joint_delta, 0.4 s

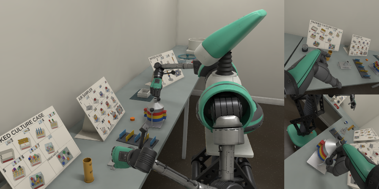R joints 60 80 -69 56 126 -94 -117, 366 -561 133, 3 1 -100, 3 100 1, 15, tips 15 26 124, 15 68 125, 7 43 74, -10 40 66, -21 39 59. L joints -6 26 36 122 86 -86 21, 378 284 242, 0 -82 -57, -100 1 -1, 68, tips 15 9 124, 15 -103 125, 6 -44 74, -10 -40 66, -21 -39 60. Torso joints 349. Base. Camera 154 1136 828, 17 -92 -36, -98 -18 -1

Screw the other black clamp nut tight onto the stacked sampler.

R441582509603573646649485t503532488i505470488m500500497r500500497l500500498 L499500501500501499499499t500500500i500500500m500500500r500500500l500500500 B500500500
